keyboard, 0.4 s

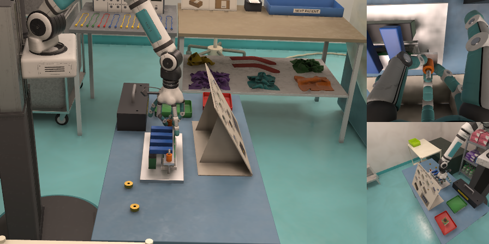R -17 897 1772, 0 100 0, 81 0 58, 17, tips 0 -15 147, 90 -29 145, 10 14 146, -10 13 147, -94 -31 144. Base. Camera 1802, 2 45 89, 100 -4 0

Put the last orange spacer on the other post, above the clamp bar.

> r15 z8 thumb 0 -6 0 index 3 -1 -2 middle 4 4 0 ring -3 4 0 little -3 -1 -2
